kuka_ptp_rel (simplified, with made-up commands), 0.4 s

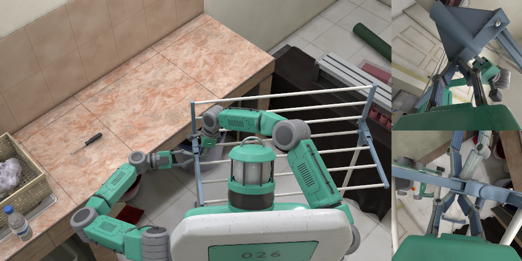R joints 116 -16 47 62 -24 -58 135, 513 133 152, -12 23 -97, 99 6 -11, 7. L joints 43 52 123 94 -24 -52 -133, 508 181 149, 7 -100 0, 79 5 61, 8. Torso joints 232. Base. Camera -669 139 1821, 62 1 -79, -3 -100 -4

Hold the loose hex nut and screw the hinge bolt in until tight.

R: PTP_REL {A1 -0.04, A2 -0.02, A3 0.00, A4 -0.09, A5 0.01, A6 -0.06, A7 -0.03}
R: GRIP(6.2)
L: PTP_REL {A1 -1.93, A2 -0.88, A3 2.98, A4 -0.04, A5 -2.49, A6 -0.57, A7 -14.26}
L: GRIP(13.1)
